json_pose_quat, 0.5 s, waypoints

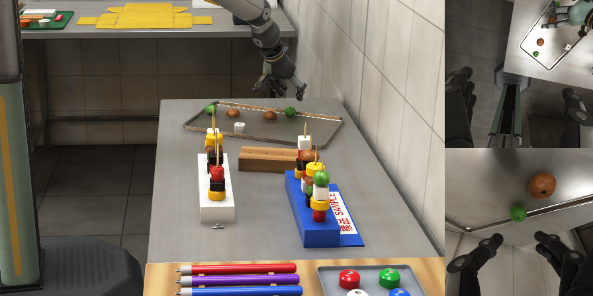R 692 -213 77, 41 35 -84, -64 77 0, 46, tips 0 -33 145, 23 103 128, 0 31 147, -23 33 147. L 484 -53 404, 0 0 -100, 0 -100 0, 126, tips 0 76 145, 23 -74 147, 0 -74 147, -23 -74 147. Base. Camera 111 -2166 717, 18 91 -37, 98 -19 0
{"right": {"position": [0.692, -0.213, 0.077], "rotation": [0.263, -0.328, 0.902, 0.098], "gripper": 0.046, "thumb": [0.000, -0.033, 0.145], "index": [0.023, 0.103, 0.128], "middle": [0.000, 0.031, 0.147], "ring": [-0.023, 0.033, 0.147]}, "left": {"position": [0.484, -0.053, 0.404], "rotation": [0.001, -1.000, 0.000, 0.001], "gripper": 0.126, "thumb": [0.000, 0.076, 0.145], "index": [0.023, -0.074, 0.147], "middle": [0.000, -0.074, 0.147], "ring": [-0.023, -0.074, 0.147]}, "base": [0.000, 0.000, 0.000]}

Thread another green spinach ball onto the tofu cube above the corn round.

{"right": {"position": [0.696, -0.210, 0.026], "rotation": [0.266, -0.327, 0.902, 0.097]}, "left": {"position": [0.483, -0.054, 0.404]}}
